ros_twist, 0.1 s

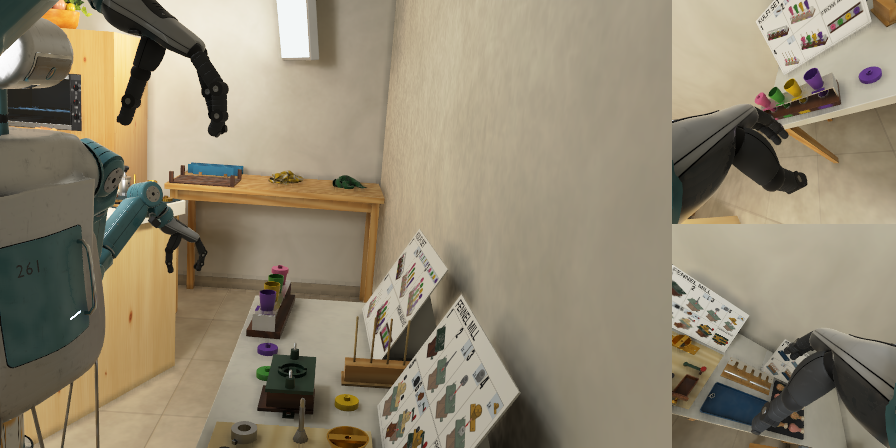R 438 -177 611, 0 0 -100, 100 0 0, 96, tips 15 -12 123, 21 106 124, 4 106 125. L 34 635 162, -1 0 -100, -68 -74 1, 59, tips 15 -10 124, 21 -84 125, 4 -84 125. Base. Camera 804 -838 662, -23 95 -21, 96 25 7

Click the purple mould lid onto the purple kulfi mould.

right_twist: {linear: {x: 0.000, y: 0.000, z: 0.000}, angular: {x: 0.00, y: 0.00, z: 0.00}}
right_gripper: {position: 0.096}
right_thumb: {thumb_x: 0.000, thumb_y: 0.000, thumb_z: 0.000}
right_index: {index_x: 0.000, index_y: 0.000, index_z: 0.000}
right_middle: {middle_x: 0.000, middle_y: 0.000, middle_z: 0.000}
left_twist: {linear: {x: 0.208, y: -0.063, z: -0.037}, angular: {x: 0.00, y: 0.01, z: -0.27}}
left_gripper: {position: 0.059}
left_thumb: {thumb_x: 0.000, thumb_y: 0.000, thumb_z: 0.000}
left_index: {index_x: 0.000, index_y: 0.000, index_z: 0.000}
left_middle: {middle_x: 0.000, middle_y: 0.000, middle_z: 0.000}
cmd_vel: {linear: {x: 0.000, y: 0.000}, angular: {z: 0.00}}
